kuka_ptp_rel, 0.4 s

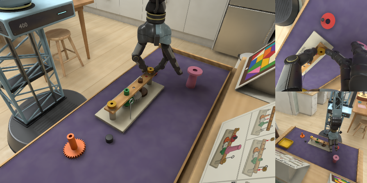R joints 4 36 14 106 -13 39 -16, 705 70 903, 1 0 -100, 83 55 0, 23, tips 0 -24 175, 30 100 175, 0 22 177, -30 106 172. Torso joints 492. Camera 934 -464 1277, -35 67 -65, 87 49 4

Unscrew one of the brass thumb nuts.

PTP_REL {A1 7.89, A2 1.71, A3 10.51, A4 0.12, A5 -9.84, A6 1.66, A7 -35.28}
GRIP(8.4)
